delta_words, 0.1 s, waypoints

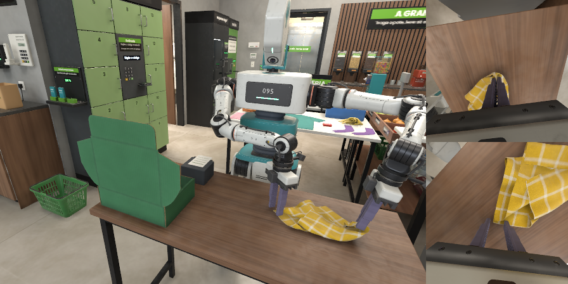R 246 537 709, -1 100 0, 31 0 -95, 40. L 473 490 574, -16 99 7, -40 0 -92, 3. Base. Camera 558, 1 36 93, 100 -2 0

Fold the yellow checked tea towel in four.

R left 2 down 1 tipaway 0 L right 0 open 3 B500500500
